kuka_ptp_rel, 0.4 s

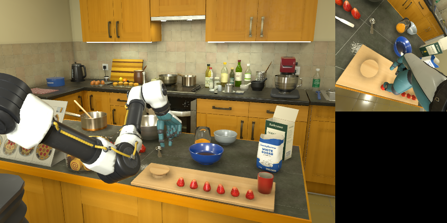R joints 34 36 87 18 -100 17, 496 -501 155, -24 -1 -97, 86 -46 -21, 26, tips 15 18 124, 15 75 125, 6 43 74, -10 40 66, -21 39 60. Torso joints 446. Base. Camera -546 -539 557, 97 3 -25, 3 -100 -1

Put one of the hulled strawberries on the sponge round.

PTP_REL {A1 -4.95, A2 9.41, A3 -5.55, A4 -1.69, A5 6.80, A6 6.17}
GRIP(26.1)
